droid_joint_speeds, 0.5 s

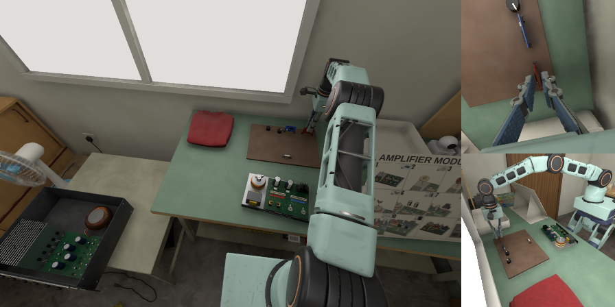R joints 13 70 0 40 0 70 80, 705 -154 63, 1 1 -100, 100 -5 1, 16. Torso joints 366. Base. Camera -4 143 696, 62 7 -78, 11 -99 0

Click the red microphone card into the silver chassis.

[0.00, 0.01, 0.00, -0.01, 0.00, 0.01, 0.00, 0.99, 0.000, 0.000, 0.000, 0.000]
